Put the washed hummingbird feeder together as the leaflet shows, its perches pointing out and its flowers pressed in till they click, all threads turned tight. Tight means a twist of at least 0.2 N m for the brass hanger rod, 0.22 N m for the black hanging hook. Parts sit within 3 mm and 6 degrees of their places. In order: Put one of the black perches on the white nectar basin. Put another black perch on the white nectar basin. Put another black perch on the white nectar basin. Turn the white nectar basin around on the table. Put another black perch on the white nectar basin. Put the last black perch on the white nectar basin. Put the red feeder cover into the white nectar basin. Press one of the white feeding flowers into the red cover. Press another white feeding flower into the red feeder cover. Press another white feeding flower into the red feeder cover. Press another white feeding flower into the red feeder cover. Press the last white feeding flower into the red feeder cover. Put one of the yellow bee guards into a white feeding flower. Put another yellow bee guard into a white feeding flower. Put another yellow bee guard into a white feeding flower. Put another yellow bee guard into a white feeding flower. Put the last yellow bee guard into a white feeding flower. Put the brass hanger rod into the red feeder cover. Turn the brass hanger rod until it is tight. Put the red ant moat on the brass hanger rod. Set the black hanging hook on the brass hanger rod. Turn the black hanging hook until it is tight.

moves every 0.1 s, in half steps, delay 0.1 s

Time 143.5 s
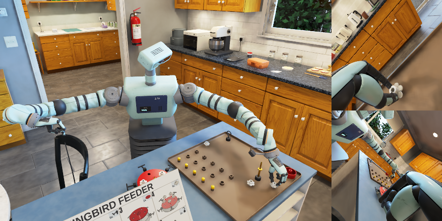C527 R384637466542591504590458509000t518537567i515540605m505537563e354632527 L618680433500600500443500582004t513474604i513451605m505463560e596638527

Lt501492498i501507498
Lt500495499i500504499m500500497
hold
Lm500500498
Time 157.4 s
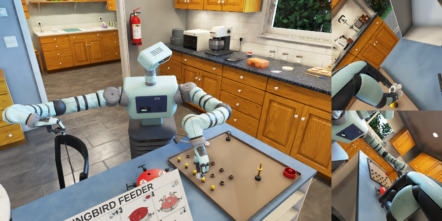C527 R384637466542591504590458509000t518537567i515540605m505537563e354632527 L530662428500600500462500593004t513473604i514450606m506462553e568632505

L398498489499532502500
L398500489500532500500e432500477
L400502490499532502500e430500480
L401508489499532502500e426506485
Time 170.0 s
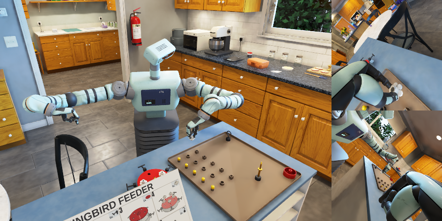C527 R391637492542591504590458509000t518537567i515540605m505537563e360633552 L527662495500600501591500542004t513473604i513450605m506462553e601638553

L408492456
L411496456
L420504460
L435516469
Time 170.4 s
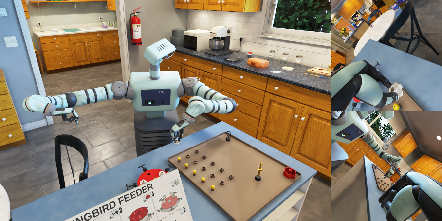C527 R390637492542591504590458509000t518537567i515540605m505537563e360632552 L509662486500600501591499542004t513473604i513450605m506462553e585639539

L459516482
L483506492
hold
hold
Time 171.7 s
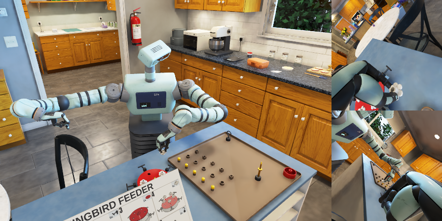C527 R380638474542591505590458509000t518537567i515540605m505537563e349633534 L493665465500600500591500542004t513473604i513450605m506462553e569641518

B544468500
B539471499
B531477499
B520485500
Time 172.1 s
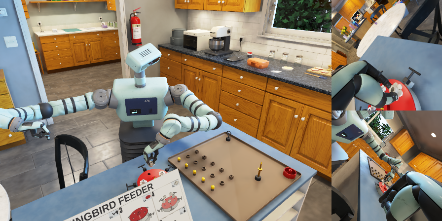C527 R368638455542590504590457509000t518537567i515540605m505537563e338632517 L481665447500600500591500542004t513473604i513450605m506462553e559640500

B509494500
hold
hold
hold
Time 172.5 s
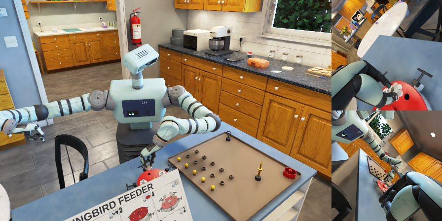C527 R368636455542591504590458509000t518537567i515540605m505537563e336632515 L481664446499600499591501542004t513473604i513450605m506462553e558640497

Lt502488497
hold
hold
hold
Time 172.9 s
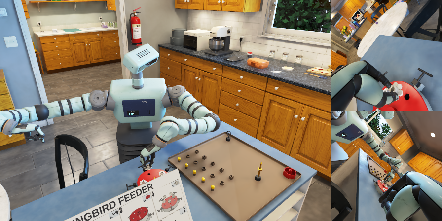C527 R367637453542590504590457509000t518537567i515540605m505537563e337633514 L480665444500600500591500542004t514473605i513450605m506462553e557640497

hold
hold
hold
L503500502
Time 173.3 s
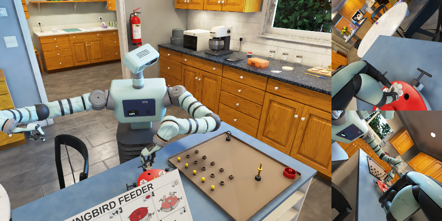C527 R367637454542591504590458509000t518537567i515540605m505537563e337633514 L481665445500600500591500542004t514472605i513450605m506462553e557640497

L505504504
L505506504
L505506504
L503508502503500500500
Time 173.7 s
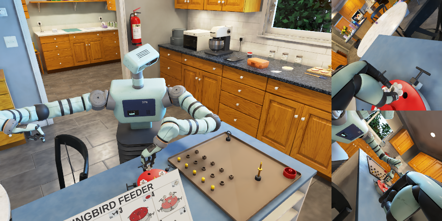C527 R367637454542591504590458509000t518537567i515540605m505537563e337633514 L481666445500600500591500542004t514472605i513450605m506462553e558642498

L502508501
L500506503
L502506504
L503508502
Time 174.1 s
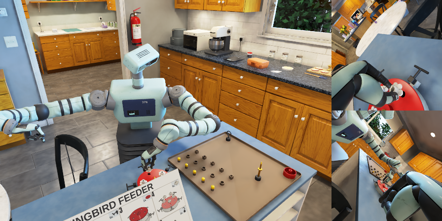C527 R367637454542591504590457509000t518537567i515540605m505537563e337633514 L481669445500600501591499542004t514472605i513450605m506462553e558643498

L503508502
L502506501
L500506503
L502506504
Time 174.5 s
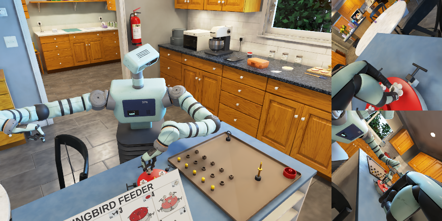C527 R367637454542591504590458509000t518537567i515540605m505537563e337633514 L481671445500600501591500542004t514472605i513450605m506462553e558644498

L503504502
L503504502
L500504503
L502506501
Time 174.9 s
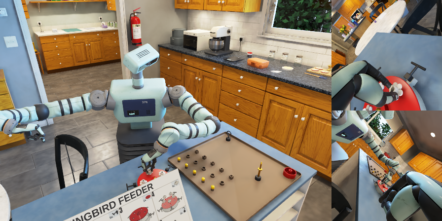C527 R367637454542591504590458509000t518537567i515540605m505537563e337632514 L481672445500600501591500542004t513472605i513450605m506462553e558645498

L502510501
L502508501500500500500
L502508504
L502510504
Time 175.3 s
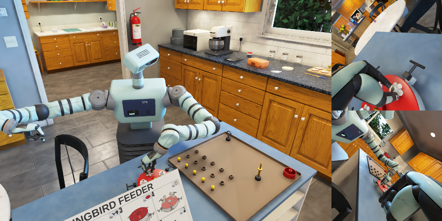C527 R367637454542591504590458509000t518537567i515540605m505537563e337632514 L481674445500600501591500542003t514472605i513450605m506462553e558646498

L503514502
L503516502
hold
Lt501489496
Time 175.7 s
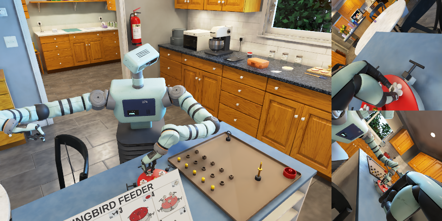C527 R367637454542591504590458509000t518537567i515540605m505537563e337633514 L481674445500600501591500542003t513472604i513450605m506462553e558646499

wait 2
L503506502t500494499i501506499
L503500502t500499500i500499500
L503498502t500501500
L502496504t500501500i500498500
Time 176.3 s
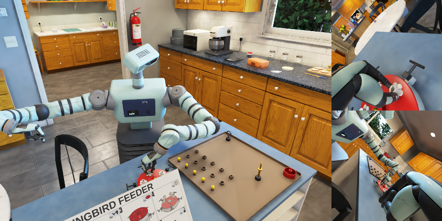C527 R367637454542591504590457509000t518537567i515540605m505537563e337633514 L481674445500600501591500542005t513474605i513449605m506462553e558646498

L502484504t500502500i500498500
L506470502500496500500t500503500i500497500
L516464499500484500500t500506500i500494500m500500502
L530468497500470500500m500501506
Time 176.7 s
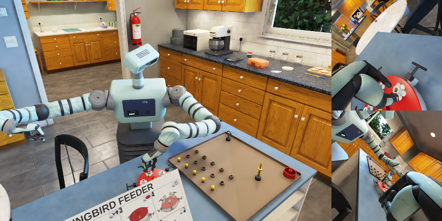C527 R367637454542591504590457509000t518537567i515540605m505537563e337633514 L483670445500600502588499547010t513477605i513445605m506462554e559643499

L540476493500466500500m500502506
L546482492500466500500m499501506
L546488492500464500500
L547490490500464500500m500499503
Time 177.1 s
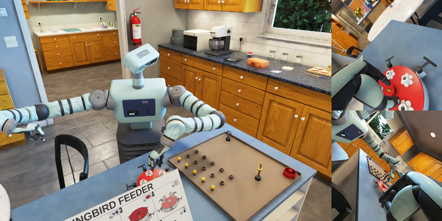C527 R367637454542591504590458509000t518537567i515540605m505537563e337633514 L492666443500600501572499569015t513480605i513441605m505464561e566638502

L549492491500464500500
L549494491500464500500i499500500
L548496493500466500500
L549496491500466500500
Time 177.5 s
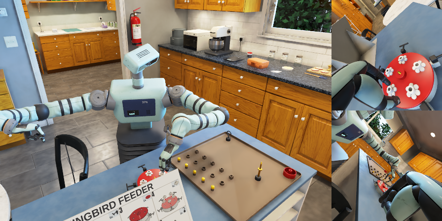C527 R367637454542591504590457509000t518537567i515540605m505537563e337633514 L504665440499600501548499588015t513480605i513441606m506463562e571635506

L549496491500464500500
L549496491498464499500
L549498491498466499500
L548498493500466500500
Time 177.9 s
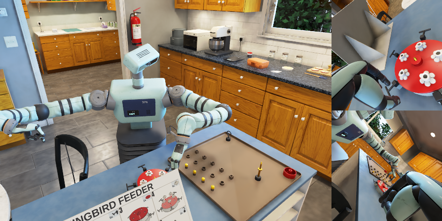C527 R367637454542591504590457509000t518537567i515540605m505537563e337633514 L513665438499600501526499597015t513480605i512441606m506463562e574633510

L549498491500464500500
L549498491500464500500
L549498491498464499500
L546500492498464499500
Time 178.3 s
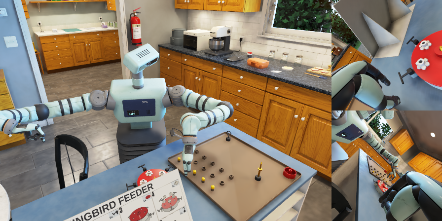C527 R367637454542591504590458509000t518537567i515540605m505537563e337633514 L524665436499600500498500600015t513480605i512441606m506463562e576631512

L546500492501466498500
L549500491501466498500
L549502491500464500500
L546504492500464500500
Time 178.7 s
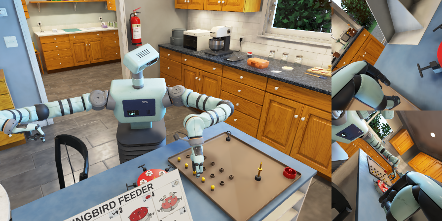C527 R367637454542591504590458509000t518537567i515540605m505537563e337633514 L534666433499600501471499596015t513480605i512441606m506463562e577629513

L546504492498466499500
L546506492498466499500
L546510492500464500500
L543514492501464498500
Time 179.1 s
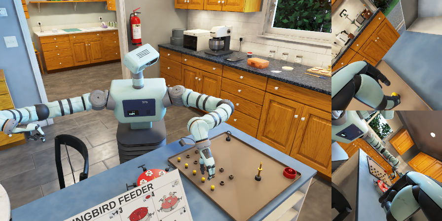C527 R367637454542591504590458509000t518537567i515540605m505537563e337633514 L544668431498600500447499585015t513480605i512441606m506463562e577629512

L538522493501466498500
L530528497498468499500
L516518499498480499500
L506504502
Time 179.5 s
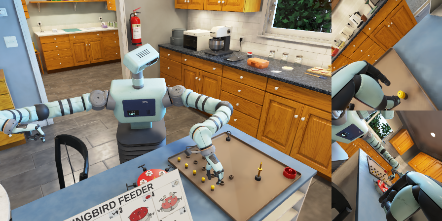C527 R367637454542591504590458509000t518537567i515540605m505537563e337633514 L551673429499600500429499571015t513480605i512441606m506463562e575630510

hold
hold
L499512502t499499500i500501500
L499528502
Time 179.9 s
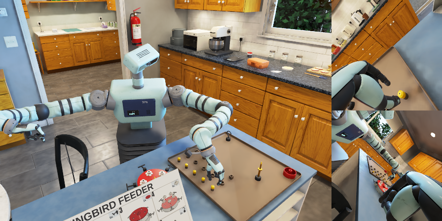C527 R367637454542591504590458509000t518537567i515540605m505537563e337632514 L551675429500600500429500571015t513480605i512441606m506463562e575631510

L500532503
L502526501
L500512503
L500502503
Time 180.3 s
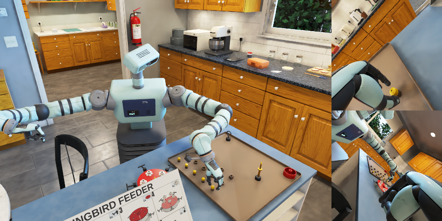C527 R367637454542591504590458509000t518537567i515540605m505537563e337633514 L551681429499600500429500571014t512479605i512442606m506463562e575634510

L500498503
hold
Lt500497500i500504500
Lt500495500i500506500
Lt500495500i500506500
Lt501495500i501506500
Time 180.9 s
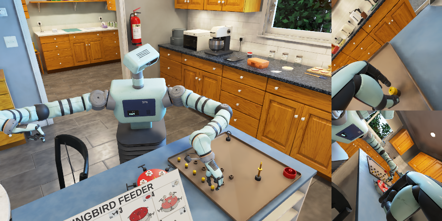C527 R367637454542591504590458509000t518537567i515540605m505537563e337633514 L550681429499600500429500571009t512476605i513446606m506463562e575634510

Lt500495500i501506500
Lt500500499i501506500
Lt500498499i500503499
Lt501494498i501506497m500500499
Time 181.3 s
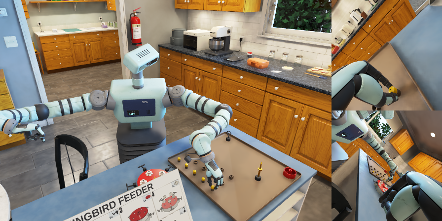C527 R367637454542591504590458509000t518537567i515540605m505537563e337633514 L550681429499600500429500571005t512475605i513450606m506463562e575634510

Lt501488497i501509496m500500497
Lt501489497
Lm500500497
Lt501493498i501505498m500500497
